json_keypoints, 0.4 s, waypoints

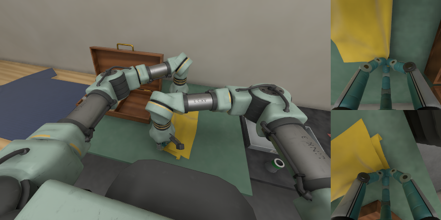R 344 95 883, -1 0 -100, -44 90 0, 0, tips 0 -6 146, 5 2 147, -10 5 146. L 595 80 881, 0 0 -100, -45 89 0, 1, tips 0 10 147, 8 -3 149, -7 -3 149. Base. Head 15 48. Camera 104 21 1386, 64 17 -75, 25 -97 0
{"right": {"points": [344.8, 95.6, 1003.0, 348.5, 86.4, 883.0, 339.6, 104.3, 883.0], "thumb": [0.0, -6.3, 145.9], "index": [5.3, 2.4, 147.2], "middle": [-9.7, 5.0, 145.7]}, "left": {"points": [595.3, 80.6, 1000.9, 590.5, 89.6, 880.9, 600.0, 70.8, 881.0], "thumb": [0.0, 9.7, 146.9], "index": [8.2, -2.6, 148.6], "middle": [-6.7, -3.1, 149.0]}, "base": [0.0, 0.0, 0.000], "head": [0.255, 0.839]}

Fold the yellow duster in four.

{"right": {"points": [344.3, 108.0, 991.8, 349.3, 97.4, 871.8, 338.5, 119.2, 871.8], "thumb": [0.0, 6.4, 138.5], "index": [-13.9, -8.2, 133.5], "middle": [7.1, -4.3, 135.2]}, "left": {"points": [595.6, 94.4, 989.9, 588.2, 108.7, 869.9, 603.0, 79.5, 870.0], "thumb": [0.0, -6.2, 138.1], "index": [-14.6, 8.2, 132.9], "middle": [17.6, 9.7, 132.4]}, "base": [0.0, -0.1, 0.000], "head": [0.252, 0.839]}
